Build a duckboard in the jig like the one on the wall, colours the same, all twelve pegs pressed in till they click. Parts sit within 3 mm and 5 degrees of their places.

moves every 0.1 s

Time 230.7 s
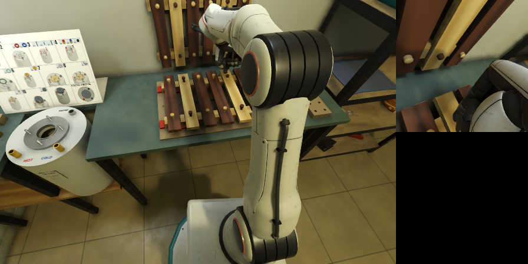C554 R534627433500600500570500572000t530563614i524569677m509562606r486557594l469555585e532538305

R460486491i500498500
R470502493i501496499
R486512496
R498518499i500499500
R501519499
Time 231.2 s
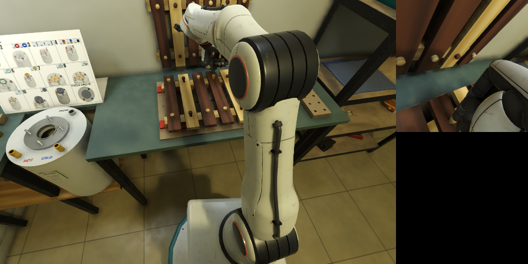C554 R520626430501600500570500572000t530563614i525568677m509562606r486557594l469555585e528539306

R501521498
R501531497
R501530497
R501525495i499504502
R500517495
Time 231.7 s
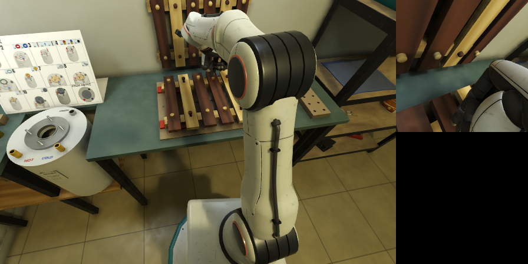C554 R520630432500600503569498572000t530562614i525562675m509562606r486557594l469555585e528539307

R500502495i499507503
R490489494i498509503
R474477492
R462475492i500501500
R460487492i500499500
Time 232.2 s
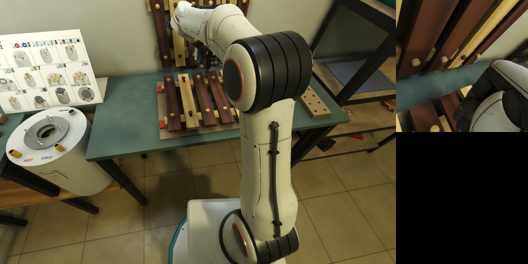C554 R510623428500600500570500572000t530563614i524568677m509562606r486557594l469555585e525539305

R469502495
R486512497500500500500
R498517498
R502518499
R502522498i500500501
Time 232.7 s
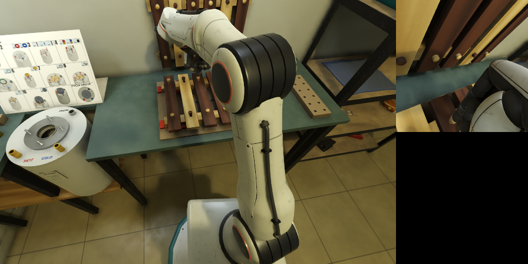C554 R502627427500600501570499572000t530563614i525565676m509562606r486557594l469555585e522540307

R500532498
R499535497
R499526497i499507502
R499517497i499508503
R498503497i499507503
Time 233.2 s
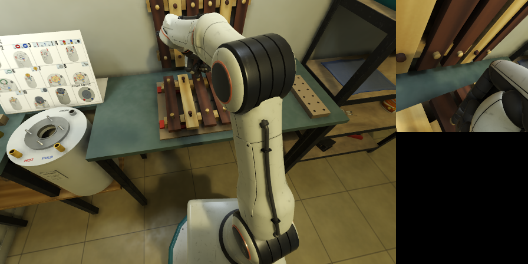C554 R502630428499600503570498572000t529561614i526561674m509562606r486557594l469555585e522541308

R490489496i499507502
R473478494i498509503
R462475493i499504501
R460487492i500499500
R470501494
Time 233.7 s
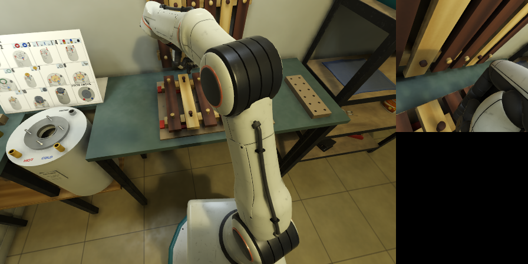C554 R488622424500600500570500572000t530563614i524571678m509562606r486557594l469555585e517542307

R487511497
R498517499
R502519499
R502523498
R501533498
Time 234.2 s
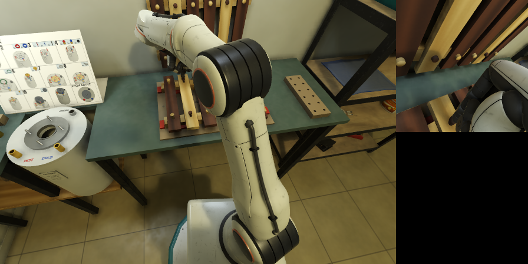C554 R484627425500600502570499572000t530563614i525565676m509562606r486557594l469555585e515543308

R499537497i499505502
Ri499506502
R500517496
R501502496
R491489495i498509503
